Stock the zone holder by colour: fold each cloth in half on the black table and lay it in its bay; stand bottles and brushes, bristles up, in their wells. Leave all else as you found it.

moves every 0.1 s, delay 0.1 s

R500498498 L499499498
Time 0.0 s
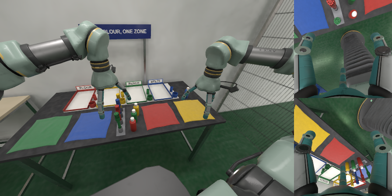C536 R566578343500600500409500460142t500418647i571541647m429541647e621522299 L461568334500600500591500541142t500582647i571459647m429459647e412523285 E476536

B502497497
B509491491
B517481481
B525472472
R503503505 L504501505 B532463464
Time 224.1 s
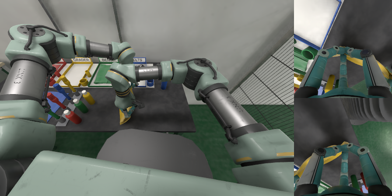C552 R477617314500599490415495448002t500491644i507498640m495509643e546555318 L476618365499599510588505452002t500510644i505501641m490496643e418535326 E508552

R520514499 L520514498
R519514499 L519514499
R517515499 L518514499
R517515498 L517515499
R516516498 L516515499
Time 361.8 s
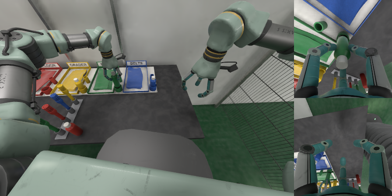C552 R555581326500600500441500419062t500461646i533520646m466519646e617531292 L447609377500600500591500459036t500524647i523486646m477486647e405537321 E508552

hold
hold
L500500498t500487495i484508493m518511491
L500502498
L499505497
L499506497
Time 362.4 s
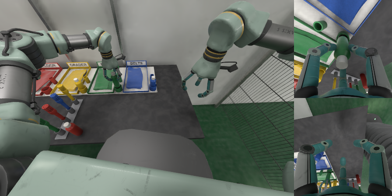C552 R555581326500600500441500419062t500461646i533520646m466519646e617531292 L447610376500600500591500459036t500524647i523486646m477486647e405537321 E508552

L499507497
L499507498
L500507498
L500508498
L500510498
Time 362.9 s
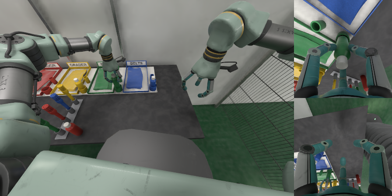C552 R555581326500600500441500419062t500461646i533520646m466519646e617531292 L447613376500600500591500459036t500524647i523486646m477486647e404539321 E508552

L500510498
L500510499
L500509499
L499509499
L499509498
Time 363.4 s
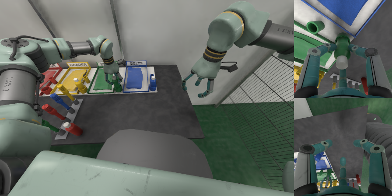C552 R555581326500600500441500419062t500461646i533520646m466519646e617531292 L447618376500600500591500459036t500524647i523486646m477486647e404542321 E508552

L499507498
L500506498
hold
hold
hold
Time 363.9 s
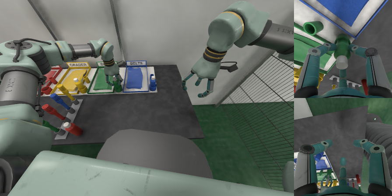C552 R555581326500600500441500419062t500461646i533520646m466519646e616531292 L447620376500600501591500459036t500524647i523487646m477486647e404543321 E508552

L499501498t500494497i491504497m509506496
Lt500501500i499500500m500501500
Lt500501500i501499500m499499500
Lt500502500i502498500m498498500
Lt500503500i503498500m497498500
Lt500509500i506496500m493496500
Lt500513500i510494500m491495500
Lt500510500i507496500
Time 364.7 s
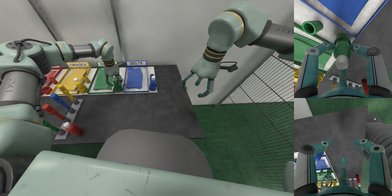C552 R555581326500600500441500419062t500461646i533520646m466519646e617531292 L447621376500600500591500459050t500532647i529483646m472483647e405544321 E508552

Li503498500m496498500
Lt500501500
L500494499
L500487499
L500479499
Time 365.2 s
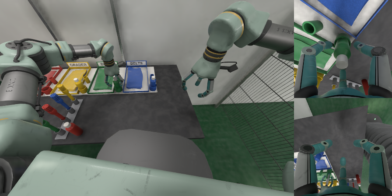C552 R555581326500600500441500419062t500461646i533520646m466519646e617531292 L447620376500600500591500459063t500539647i534480646m466480647e405543321 E508552

L500472499
L500468498
L500467498
L501469498
L501473499
